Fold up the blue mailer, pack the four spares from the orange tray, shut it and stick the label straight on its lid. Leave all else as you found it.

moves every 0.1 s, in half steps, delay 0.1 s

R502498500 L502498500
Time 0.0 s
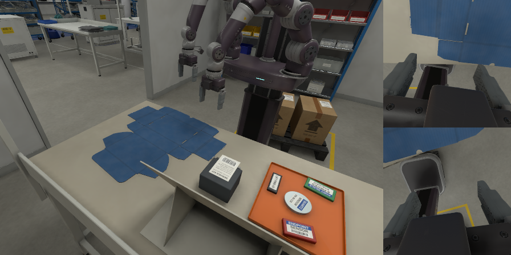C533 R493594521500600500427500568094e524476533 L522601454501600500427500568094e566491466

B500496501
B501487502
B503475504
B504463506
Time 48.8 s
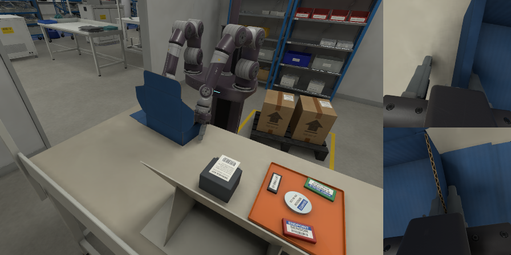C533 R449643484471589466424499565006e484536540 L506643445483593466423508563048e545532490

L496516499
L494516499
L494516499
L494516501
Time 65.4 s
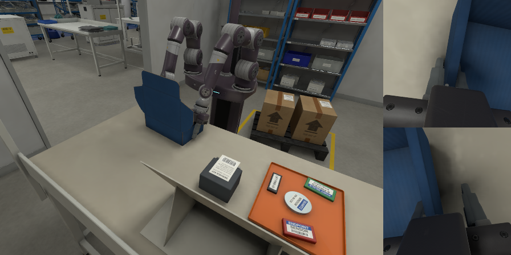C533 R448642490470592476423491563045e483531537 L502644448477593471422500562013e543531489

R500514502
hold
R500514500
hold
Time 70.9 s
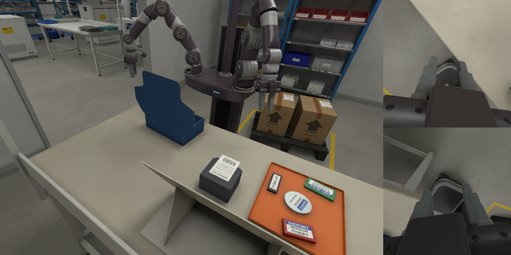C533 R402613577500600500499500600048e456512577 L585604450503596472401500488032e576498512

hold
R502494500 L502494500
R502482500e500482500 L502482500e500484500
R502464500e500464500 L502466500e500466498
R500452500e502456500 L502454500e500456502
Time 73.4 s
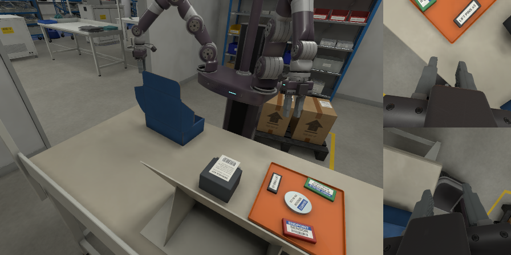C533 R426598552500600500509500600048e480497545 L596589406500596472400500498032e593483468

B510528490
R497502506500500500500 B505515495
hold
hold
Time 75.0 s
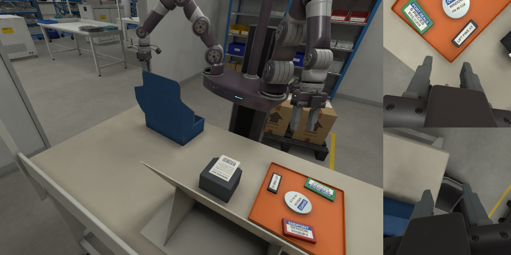C533 R431598547500600500511500599048e485498539 L597596390500597474400500500072e596486444

L498578427506498501500
L498576429506498501500
L497576431506498501500
L496576429504498501500
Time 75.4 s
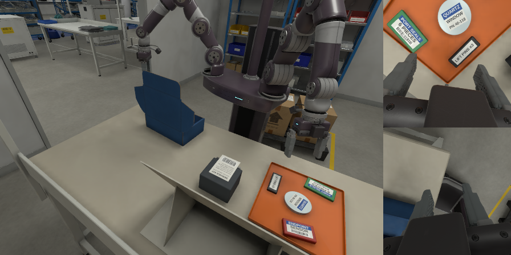C533 R431598546500600500511500599048e485498539 L596613375500598480400499499094e596499419

L496578429504496499500
L498578429504496499500
L499558445502498500500
L499528476
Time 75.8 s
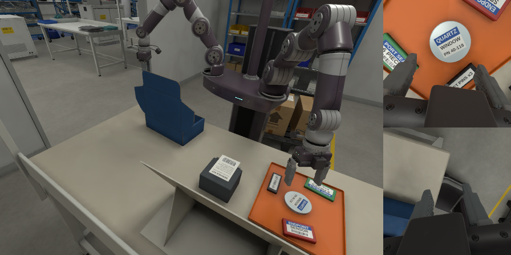C533 R431598546500600500511500599048e485498539 L595628361501599484400500497094e595511406

hold
L502496502
L502496502500500500500
hold
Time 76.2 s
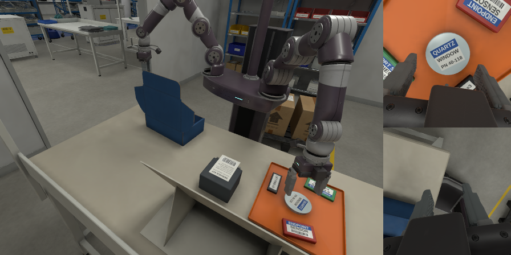C533 R432598546500600500511500599048e485498539 L594632358501599484400500496094e595515403

hold
L501532492
L500564488
L499564492
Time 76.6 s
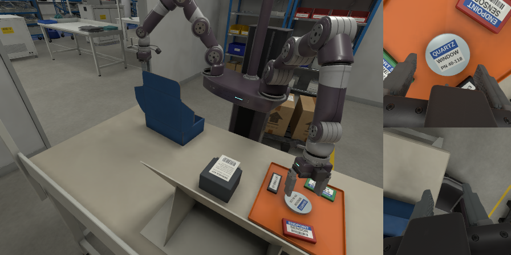C533 R431598546500600500511500599048e485498539 L594636356501599485400500496094e595521399

L501544496
L502520500
L501504504
hold
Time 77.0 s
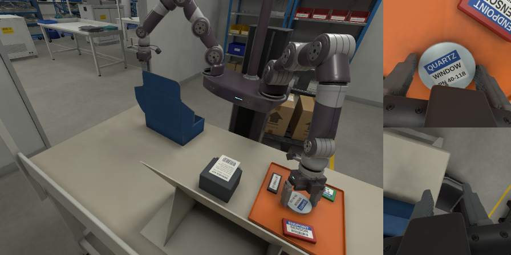C533 R432598546500600500511500599048e485498539 L594645355501599485400500496094e595526396

hold
hold
hold
L502498500500500500494
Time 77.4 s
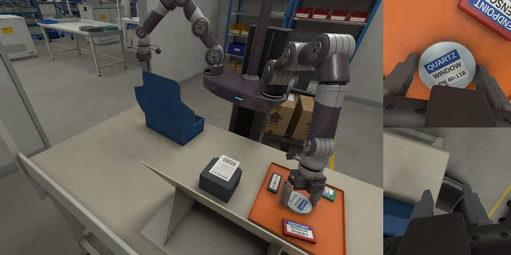C533 R431598546500600500511500599048e485498539 L594645356501599485400500496094e595526396

hold
L500500502500500500494
L500500502
hold
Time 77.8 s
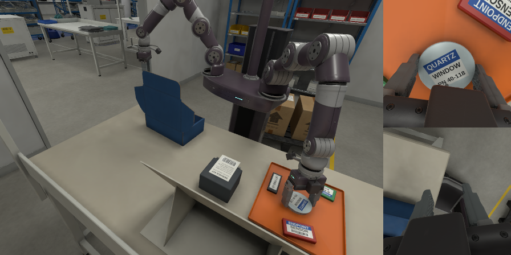C533 R432598546500600500511500599048e485498539 L594645356501599485400500496086e595526396

hold
L502500502500500500494
hold
L502498502
L502494502
L495472507500502500500
L485436518500506502500
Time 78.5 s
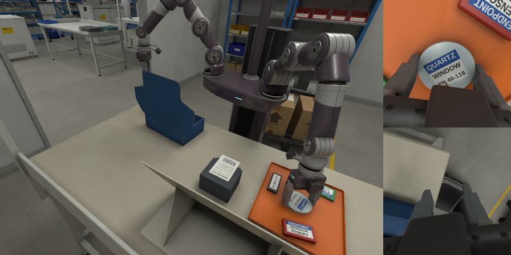C533 R432598546500600500511500599048e485498539 L594644356501599485400500497086e595525396

L469426536500514500500
L449442560500524500500
L437460574502530500500
L435464578502534500500
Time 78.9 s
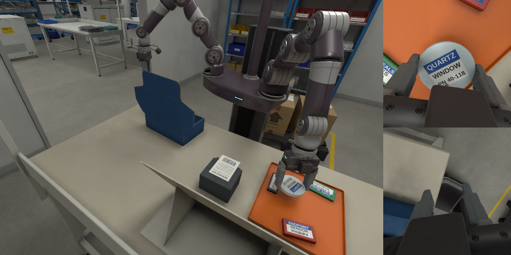C533 R431598546500600500511500599048e485498539 L584630368498599484401500513086e589511407

L435464580502536500500
L435466580502536502500
L435466576502538502500
L438468572502538500500
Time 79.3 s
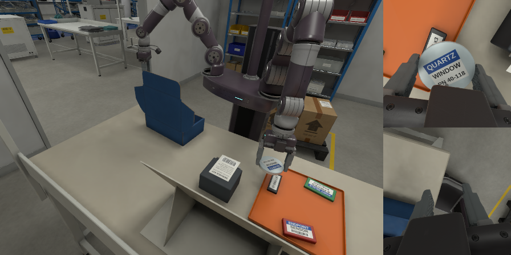C533 R431598546500600500511500599048e485498539 L572624382495599485407500536086e583504416

L440470568502538500500
L440472567502538500500
L443474563502538500500
L443478561502538502500
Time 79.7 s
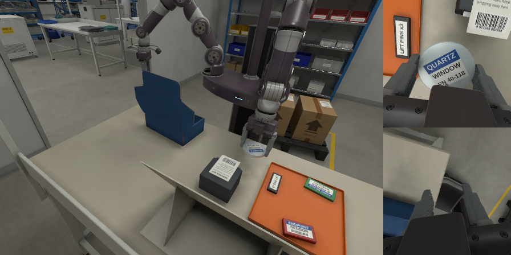C533 R431598546500600500511500599048e485498539 L558617399491599488422501563086e576496430

L444484557502538502500
L444488555502538502500
L444490555502540500500
L444490555502540500500
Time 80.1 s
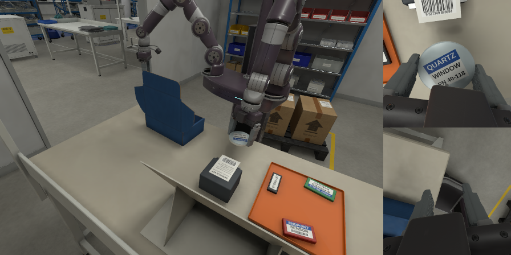C533 R431598546500600500511500599048e485498539 L546615411488599491443501582086e572495438

L444490555502538502500
L444492555502538502500
L442492555500538502500
L442490557500538502500
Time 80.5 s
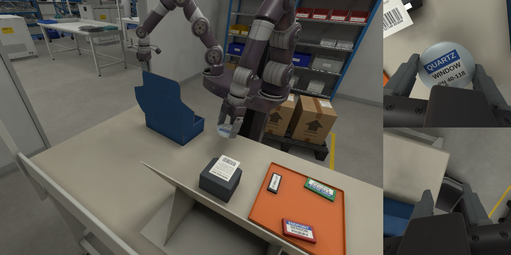C533 R431598546500600500511500599048e485498539 L534614423486599494469501595086e567494444

L442490557502538502500
L440490558502538502500
L437492560502538500500
L435490562502538500500
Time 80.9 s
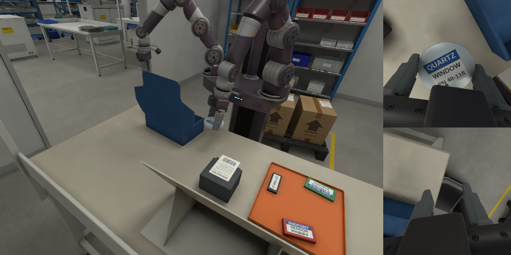C533 R431598546500600500511500599048e485498539 L521612435486599499496501600086e561495450

L432490565502540502500
L430492567502538502500
L426496569502538502500
L422500568502536502500
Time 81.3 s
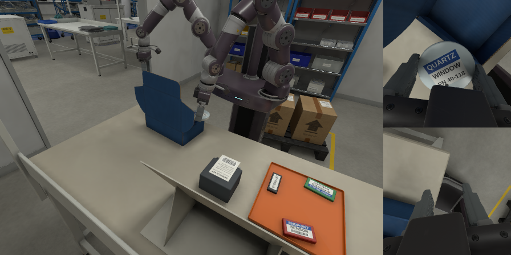C533 R431598546500600500511500599048e485498539 L506611449486599503525501597086e554498456

L418506567502534502500
L416514565502532502500
L415518563502530502500
L413520561502528502500
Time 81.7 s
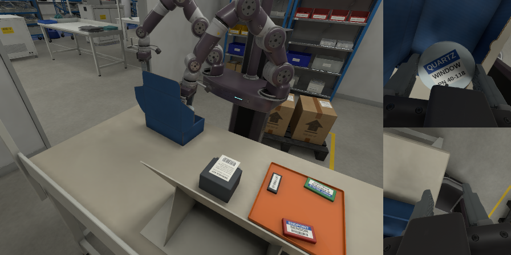C533 R431598546500600500511500599048e485498539 L488614464488599506547500588086e542506462

L413520561501528504500
L415520563501526504500
L435516550502518502500
L468506524502510502500
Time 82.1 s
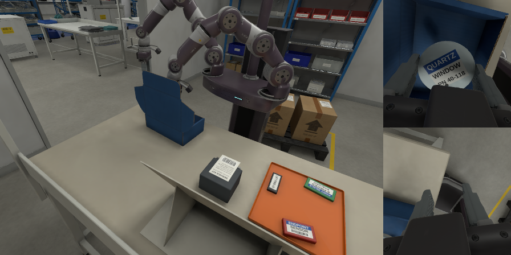C533 R431598546500600500511500599048e485498539 L471619476489599509562500578086e531517468

hold
hold
hold
hold
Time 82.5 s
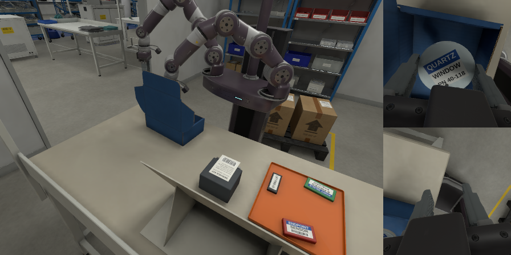C533 R431598546500600500511500599048e485497539 L470619476488599510563500577086e531518468

L500544502500498502500
L501588504
L503602505502498500500
L504594503502496502500
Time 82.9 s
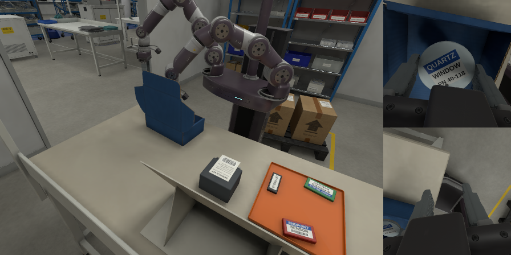C533 R431598546500600500511500599048e485498539 L469634477488599510562499578086e525527469

L506572501500498502500
L504544501
L504518501
L504504501
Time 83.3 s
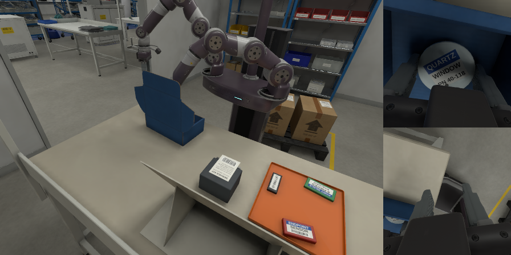C533 R431598546500600500511500599048e485497539 L470645477487599510562500579086e522535469

hold
L502500500
L502500500500500500510
hold
hold
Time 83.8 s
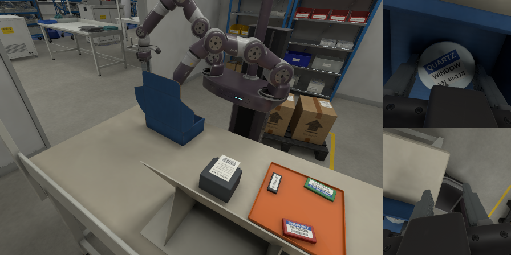C533 R431598546500600500511500599048e485498539 L470645477488599510562500579094e522535469

hold
L502492500
L502454500
L504414499
L517398492500496500500
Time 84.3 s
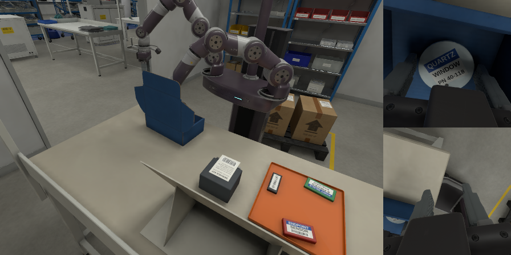C533 R431598546500600500511500599048e485498539 L470639477488599510562500579094e525528469

L531402482500490498500
L553420467500482498500
L571444453501476496500
L584460445501470494500
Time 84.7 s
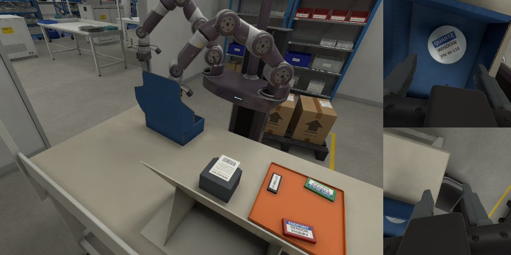C533 R431598546500600500511500599048e485498539 L476622474487599509556500583094e533516467

L589470442501466494500
L591482440501464494500
L589490440501464496500
L587500439501464496500
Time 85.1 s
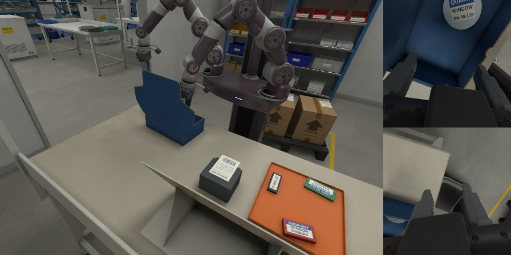C533 R431598546500600500511500599048e485498539 L493615461487599507534498594094e545504461

L583506441501462494500e528480472
L578510444501462494500e524484471
L576510448501462496500e524490473
L574510450501462496500e526492473
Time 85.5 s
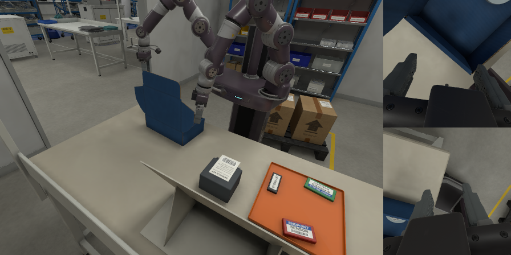C533 R431598546500600500511500599048e485497539 L510616449488599505507496600094e552499454

L572510449501462496500e524494473
L569510451499462496500e522496473
L567510455499462496500e520496472
L565508456500462498500e522498473
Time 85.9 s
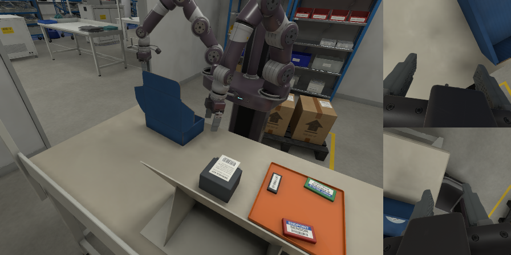C533 R431598546500600500511500599048e485497539 L525618438489599503479495598094e558498448

L563508456500462498500
L560508458501462496500
L560510460501462496500
L558510460500462498500
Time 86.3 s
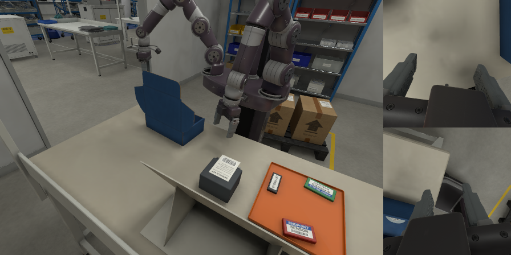C533 R431598546500600500511500599048e484497539 L537620429490600501453495588094e563497442

L558508461500462498500
L557508463500462498500
L557510465501462496500
L557510465501462496500
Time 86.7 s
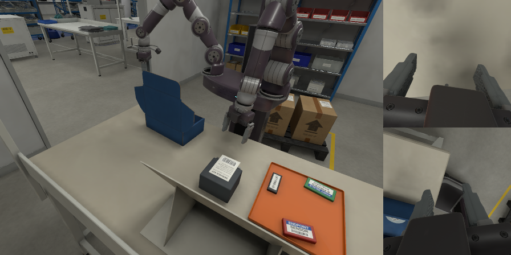C533 R431598546500600500511500599048e484497539 L548621420491600499430494571094e569498436

L555510465498462498500
L555508465498462498500
L557508467500462498500
L559510468500462498500
